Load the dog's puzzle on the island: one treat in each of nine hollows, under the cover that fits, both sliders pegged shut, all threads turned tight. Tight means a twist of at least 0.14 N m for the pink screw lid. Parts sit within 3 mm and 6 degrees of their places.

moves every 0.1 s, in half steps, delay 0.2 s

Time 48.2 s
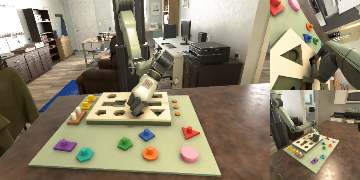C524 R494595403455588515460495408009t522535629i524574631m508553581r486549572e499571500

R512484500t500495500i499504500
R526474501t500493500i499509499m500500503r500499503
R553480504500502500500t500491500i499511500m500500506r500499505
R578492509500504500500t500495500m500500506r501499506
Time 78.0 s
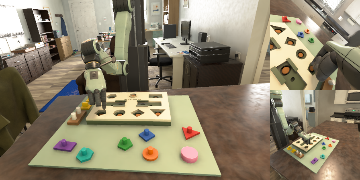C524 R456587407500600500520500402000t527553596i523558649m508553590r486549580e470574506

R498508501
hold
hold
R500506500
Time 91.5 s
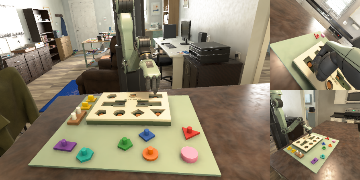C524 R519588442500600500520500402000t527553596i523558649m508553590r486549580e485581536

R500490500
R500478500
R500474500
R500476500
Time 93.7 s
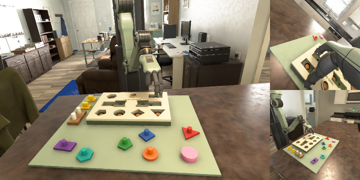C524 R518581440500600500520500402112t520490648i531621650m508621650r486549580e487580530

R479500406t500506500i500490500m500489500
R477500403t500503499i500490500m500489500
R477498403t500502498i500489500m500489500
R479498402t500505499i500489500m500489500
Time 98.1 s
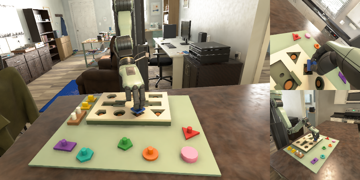C524 R496583401500600498519498402008t520541648i531568650m508568649r486551568e484573502

hold
hold
R500502500502502499500
R502506499500504500500
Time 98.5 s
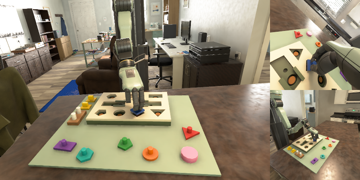C524 R496586403500600500519500402008t520541648i531568650m508568649r486551567e484574504

R502508499
R500510500
R500510500
R500510500
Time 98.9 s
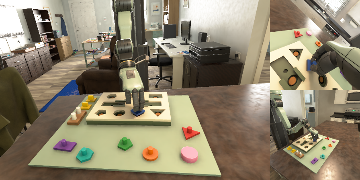C524 R496587403500600500518500402008t520541648i531568650m508568649r486551567e484574505

R500508500
R500508500
R500508500
hold
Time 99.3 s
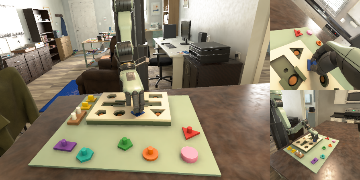C524 R496589403500600500518500402008t520541648i531568650m508568649r486551567e484575506

hold
hold
Rt501505499i499497499m500498499
R500500500500502500500t500501500i500500501m500499500
Rt500499500i500501500m500501500
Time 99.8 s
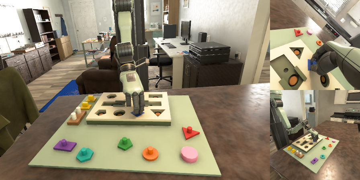C524 R496590403500600500518500402008t520541648i531568650m508568649r486551567e484575506

Rm500501500
R500502500500502500500t500499499i500501499m500501499
R500498500t500499500i500502500m500502500
R500478500500500500500t500495500i500506500m500506500r500500501
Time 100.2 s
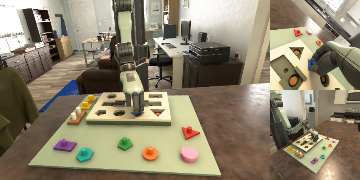C524 R496590403500600500517500401011t519539648i531569650m508569650r486551567e484575507

R499460494500498500500t500492500i500511500m500512500r500498505
R487456466500500500500t500490500i500512500m500512500r500499506
R478464437502502499500t500494500r500499506
R473478416502504499500r500499507
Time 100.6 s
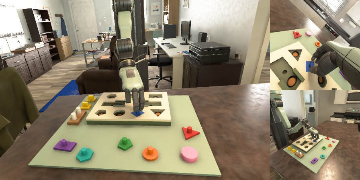C524 R496584401500600499517499401025t519533648i531577650m508578649r487550570e484574504

R471494408500506500500
R470500407r500499504
R471502408498504501500m501500500
R471514413498506501500
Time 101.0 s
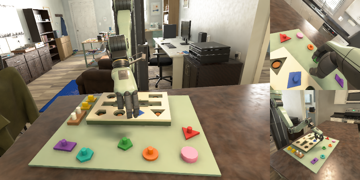C524 R489581380500600501513501401036t519529648i531584650m508583650r487549578e481564485

R476530424r500500501
R486540451496504500500
R494542478
R498528497
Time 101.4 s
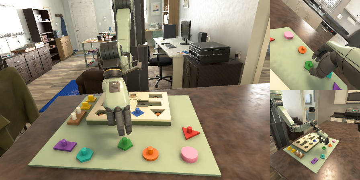C524 R484585365500600502511502401036t519529648i531584650m509583650r487549579e480557475

R498510501
hold
hold
R502510499t500501500i500498500m500499500
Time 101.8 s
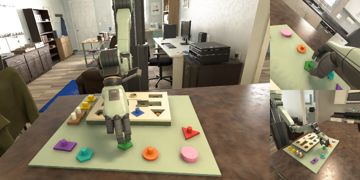C524 R483590363500600500510500400036t519529648i531584650m509583650r487549580e479557475

R502520499t500504500i500495500m500496500
R502524499
R500524500t500504500i499495500m500496500
R500518500t500503500i499495500m500496500
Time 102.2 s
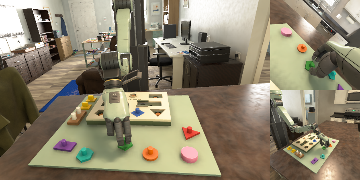C524 R483593363500600500509500400029t519532648i531580650m509580650r487549580e480557476

R500510500t500503500i500495500m500496500
Rt500503500i500495500m500496500
Rt500503500i500495500m500495500
Rt500503500i500495500m500495500
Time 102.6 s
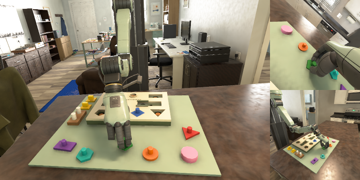C524 R483596363500600500509500400022t519535648i531575650m509576650r487549580e480558476

Rt500504500i500494500m500495500
Rt500504500i500494500m500495500
Rt500504500i500494499m500495500
Rt500499500i500499499m500495500
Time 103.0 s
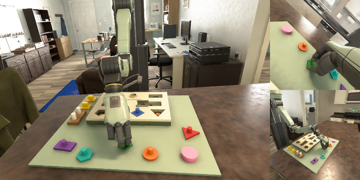C524 R483596363500600500509500400012t520538649i531568651m509570650r487549580e480558477

R500502500t500505499i499497499m499499499r500500499
R500498500t501510497i499495498m499498498r500500497
R499480503500502500500t501511497r500500496
R495458507500504500500
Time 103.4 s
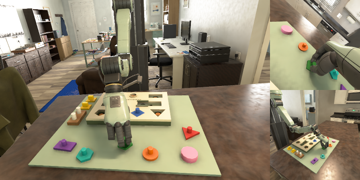C524 R483596363500600500510500400010t519539649i531567650m508568650r487549579e480558477

R483444526500506500500i499494499m500496499r500500497
R469440547502508499500t502509498i498494498m500496498r500500497
R457456566502510499500t502510498i498493498m500495498r500500497
R449474577500510500500t502512497i498493497r500501497
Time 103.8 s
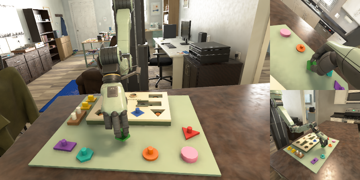C524 R480585369500600500505500400008t519540648i532566651m508568650r487549574e479559479

R448490582503508501500t502513496m500495498r500501497
R446498583503508501500r500501497
R444502584503510501500r500501497
R444502584503510501500r500501497
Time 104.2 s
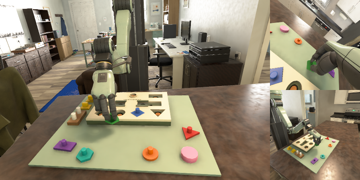C524 R470581384500600499499499400008t519540648i531566650m508568649r487550571e476565487

R447502581502510499500
R451506576502508499500
R465518556503506501500
R479528532503504501500
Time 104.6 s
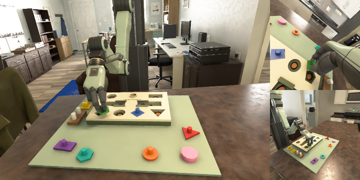C524 R458582402500600499491499400008t519540648i531566650m508568649r486551568e473572501

R491522512t502510497m499496498r500501499
Rt502508498i498494498
hold
Rm500497499
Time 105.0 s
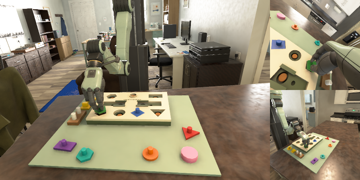C524 R454586408500600500489500401008t519540648i531566650m508568649r486551567e473575508

R501500502500502500500
R500502500500508500500
R501506497500510500500
R501508497500508500500t502509498i499493498
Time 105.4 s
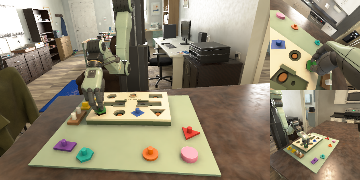C524 R454586408500600500486500401008t519540648i531567650m508568650r486552567e473575508

R499510498t502510497m500496498
R500510500
R498510501
R500510500i498492497
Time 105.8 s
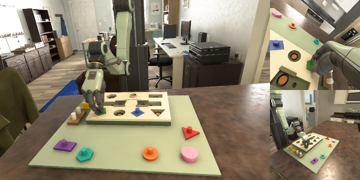C524 R454588408500600500483500402008t519540648i531567651m508568649r486552567e474575509

R500510500t502511497
hold
hold
hold
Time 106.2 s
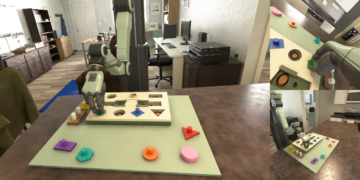C524 R454590408500600500483500401008t519540648i531566650m508567649r486552567e474576510

Rt501509498i499494498m500497499
Rt500503499i500498499m500499499
R500500500500502500500t500499500i500501500m500501500
hold
Ri499501500m500501500
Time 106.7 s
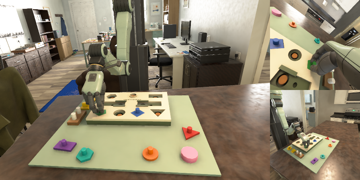C524 R454590408500600500483500402009t519539648i532566650m508568649r486552567e474576510

R500496500t500499500i500501500m500501500
R500480500t500497500i500503500m500503500
R497462495500498500500t501493500i500509500m500509500r500499504
R484456472500496500500t501491500i499514499m500512500r500497507
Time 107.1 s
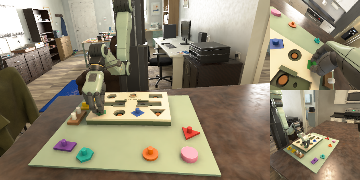C524 R454589408500600500482500402012t519538649i531568650m508569649r486552567e474575509

R468464447t500491500i499513499m500511500r500497508
R456480431500498500500t500495500i500508500r500498508
R451494422500498500500t500499500
R449498418500498500500t500502500r500500504
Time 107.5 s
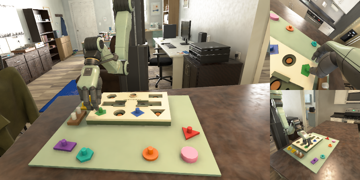C524 R449581400500600500484500401035t519528649i530582649m508582649r487549574e469570497

R449498418498496501500t500502500
R452500419
R452506419498498501500
R455518424498498501500
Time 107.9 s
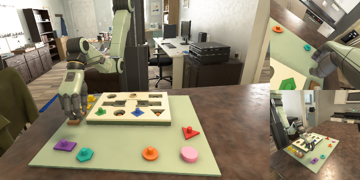C524 R440580384501600501486501401036t519529649i531584650m508583649r487548579e464563486

R461532435
R475542459
R488542484497498502500
R498528497
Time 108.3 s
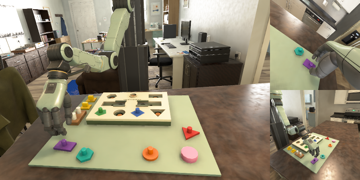C524 R430584367501600502488502401035t519529649i531584650m508583649r487548579e457551474

hold
hold
hold
R500512500t500503500i500496500m500497500
